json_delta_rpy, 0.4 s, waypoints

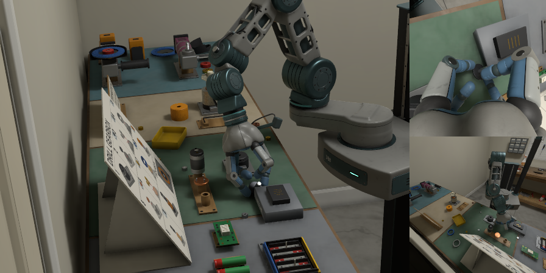R 437 37 21, -6 42 -91, 99 13 0, 32, tips 0 -21 157, 21 0 125, 0 30 160, -21 0 124. Base. Camera 1201 1320 838, -40 -82 -41, -88 46 -6

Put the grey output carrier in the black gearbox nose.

{"arm": {"position": {"x": -0.9, "y": -1.8, "z": 4.0}, "rotation": {"roll": 0.1, "pitch": 0.1, "yaw": -0.4}, "grip": 0.11, "thumb": {"thumb_x": 0.0, "thumb_y": 5.7, "thumb_z": -3.1}, "index": {"index_x": -0.8, "index_y": 0.0, "index_z": 1.0}, "middle": {"middle_x": 0.0, "middle_y": -7.3, "middle_z": -2.6}, "ring": {"ring_x": 0.2, "ring_y": 0.0, "ring_z": -0.2}}}
